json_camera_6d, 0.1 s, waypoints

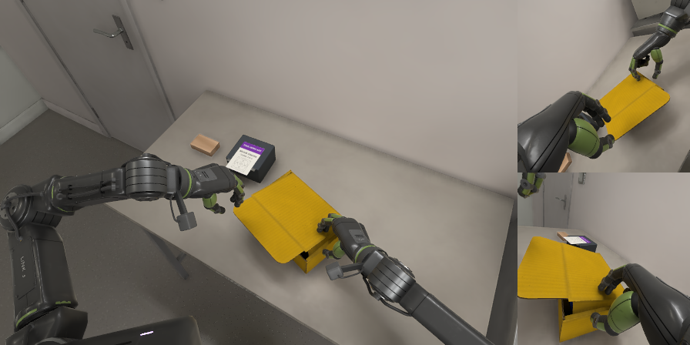R 163 166 812, -31 36 88, -5 -93 36, 40, tips 15 20 124, 24 74 126, 6 75 125, -10 40 66, -21 39 59. L -69 73 745, 16 55 82, -82 54 -21, 20, tips 15 -29 124, 23 -65 125, 6 -64 125, -10 -40 66, -21 -39 60. Base. Camera 874, -9 -59 -80
{"right": {"position": [0.163, 0.166, 0.812], "rotation": [-0.950, -0.067, -0.304, -0.049, -0.932, 0.359], "gripper": 0.040, "thumb": [0.015, 0.020, 0.124], "index": [0.024, 0.074, 0.126], "middle": [0.006, 0.075, 0.125], "ring": [-0.010, 0.040, 0.066], "little": [-0.021, 0.039, 0.059]}, "left": {"position": [-0.069, 0.073, 0.745], "rotation": [0.554, 0.639, -0.533, -0.818, 0.538, -0.206], "gripper": 0.020, "thumb": [0.015, -0.029, 0.124], "index": [0.023, -0.065, 0.125], "middle": [0.006, -0.064, 0.125], "ring": [-0.010, -0.040, 0.066], "little": [-0.021, -0.039, 0.060]}, "base": [0.000, 0.000, 0.000]}

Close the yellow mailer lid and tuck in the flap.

{"right": {"position": [0.167, 0.151, 0.802], "rotation": [-0.955, -0.102, -0.278, -0.004, -0.934, 0.357], "gripper": 0.039, "thumb": [0.015, 0.020, 0.124], "index": [0.024, 0.074, 0.126], "middle": [0.006, 0.074, 0.125], "ring": [-0.010, 0.040, 0.066], "little": [-0.022, 0.040, 0.059]}, "left": {"position": [-0.069, 0.073, 0.745], "rotation": [0.556, 0.637, -0.535, -0.816, 0.541, -0.204], "gripper": 0.019, "thumb": [0.015, -0.029, 0.124], "index": [0.024, -0.064, 0.125], "middle": [0.006, -0.064, 0.125], "ring": [-0.010, -0.040, 0.066], "little": [-0.021, -0.039, 0.060]}, "base": [0.000, 0.000, 0.000]}
